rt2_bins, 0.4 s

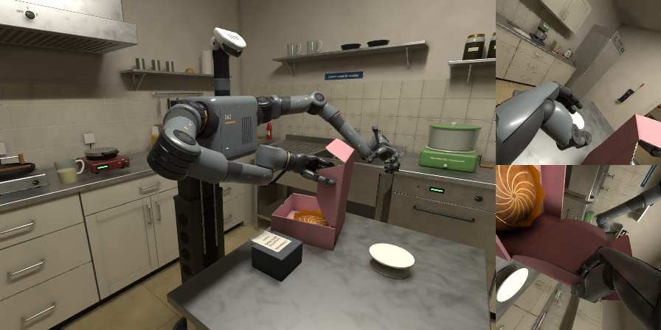R 491 11 244, 94 0 -34, 0 100 0, 0, tips 17 39 124, 24 52 123, 6 53 125, -13 54 121. L 579 296 258, -31 -92 -26, -95 31 1, 48, tips 17 -14 124, 26 -79 125, 6 -79 125, -15 -79 121. Base. Camera 727 -779 512, -56 78 -26, 81 58 -1

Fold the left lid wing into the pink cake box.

0 128 128 128 128 128 128 255 128 128 128 128 128 128 128 128 128 128 128 128 118 129 128 128 131 134 129 128 128 128 128 128 128 128 128 128 128 128 128 128 128 128
